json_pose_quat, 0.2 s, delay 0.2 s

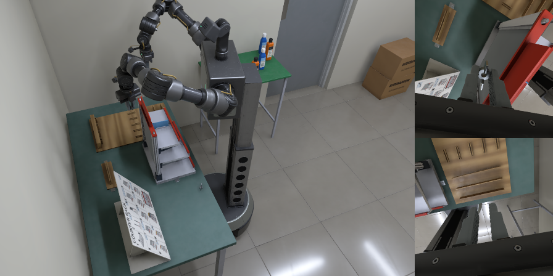R 450 -291 1253, 3 1 -100, 27 -96 0, 18. L 522 130 1313, 1 -13 -99, -86 -51 6, 17. Base. Camera 320 1462 2428, -10 -69 -72, -99 12 3
{"right": {"position": [0.450, -0.291, 1.253], "rotation": [0.002, -0.991, -0.135, -0.016], "gripper": 0.018}, "left": {"position": [0.522, 0.130, 1.313], "rotation": [0.054, 0.867, -0.494, 0.034], "gripper": 0.017}, "base": [0.000, 0.000, 0.000]}

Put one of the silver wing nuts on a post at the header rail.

{"right": {"position": [0.451, -0.291, 1.253]}, "left": {"position": [0.500, 0.033, 1.340], "rotation": [0.014, 0.815, -0.579, 0.018], "gripper": 0.000}}
